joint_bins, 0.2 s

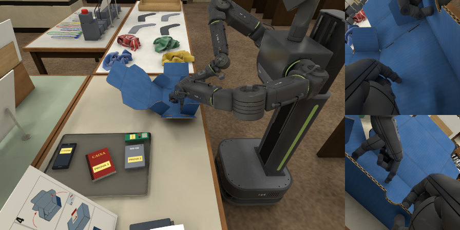R joints 124 16 -134 132 42 -66 130, 453 -45 53, 19 2 -98, 98 5 19, 0, tips 15 29 90, 16 43 91, 5 38 52, -8 36 47, -18 35 43. L joints 94 33 -109 91 108 -37 -24, 541 38 13, 1 -1 -100, -31 95 -1, 53, tips 12 6 104, 13 -83 105, 5 -36 63, -8 -34 55, -18 -33 50. Torso joints 562. Base. Camera 596 845 642, -2 -76 -65, -100 2 1

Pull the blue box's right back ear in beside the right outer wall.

128 128 128 128 128 128 128 9 128 126 127 128 129 128 128 128 128 128 128 128 128 128 128 128 128 128 128 128 128 127 160 128 128 128 128 128 128 128 128 128 128 128 128 128 128 128 128 128 128 128
